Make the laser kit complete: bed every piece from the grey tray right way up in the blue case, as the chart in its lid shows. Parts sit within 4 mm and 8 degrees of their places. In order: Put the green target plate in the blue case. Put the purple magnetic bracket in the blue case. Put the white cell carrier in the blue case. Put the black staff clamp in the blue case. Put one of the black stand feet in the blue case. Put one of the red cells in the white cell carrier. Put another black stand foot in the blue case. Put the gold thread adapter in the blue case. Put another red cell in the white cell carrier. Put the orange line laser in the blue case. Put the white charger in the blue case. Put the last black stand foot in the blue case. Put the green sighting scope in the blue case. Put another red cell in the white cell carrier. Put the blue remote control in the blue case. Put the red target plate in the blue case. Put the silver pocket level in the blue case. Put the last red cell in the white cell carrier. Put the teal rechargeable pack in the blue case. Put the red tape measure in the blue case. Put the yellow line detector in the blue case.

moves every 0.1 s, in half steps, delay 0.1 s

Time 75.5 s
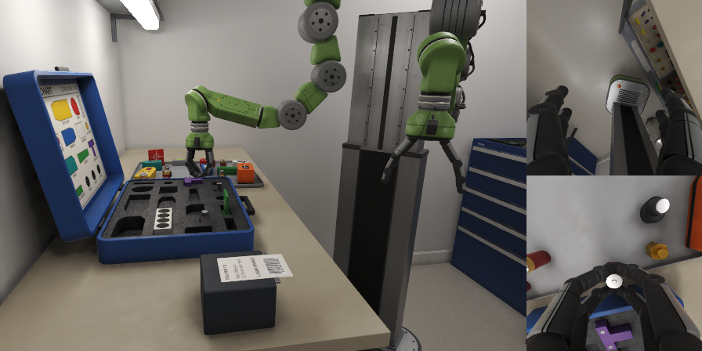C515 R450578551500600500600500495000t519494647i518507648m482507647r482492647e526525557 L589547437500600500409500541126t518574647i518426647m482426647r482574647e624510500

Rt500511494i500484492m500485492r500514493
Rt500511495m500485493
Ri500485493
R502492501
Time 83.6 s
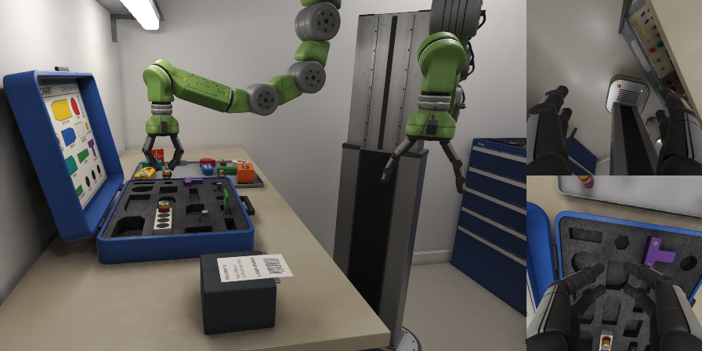C515 R428561519500600500594500533026t518479646i518521646m482521646r482479647e500513543 L589547437500600500409500541126t518574647i518426647m482426647r482574647e624510501

R467508626500524500500
R469510627501524498500
R469508627502522501500
R469506627502522501500
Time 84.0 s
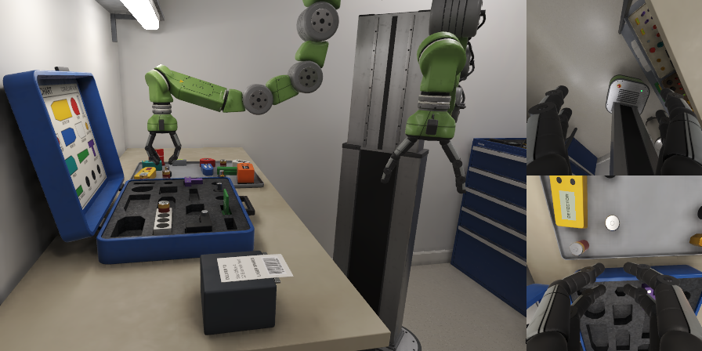C515 R420564547500600499599500516026t518479646i518521646m482521646r482479647e496513554 L589547437500600500409500541126t518574647i518426647m482426647r482574647e624510500

R470508625502524501500
R474514614502522501500
R477520598502518501500
R483524570501512503500
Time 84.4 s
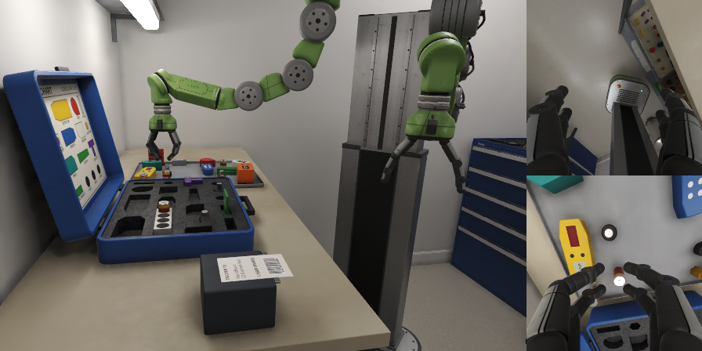C515 R414567572501600499600499499026t518479646i518521646m482521646r482479647e490510564 L589547437500600500409500541126t518574647i518426647m482426647r482574647e624510500

R490528545501508503500
R496524522
R502516507501502503500
R502508501
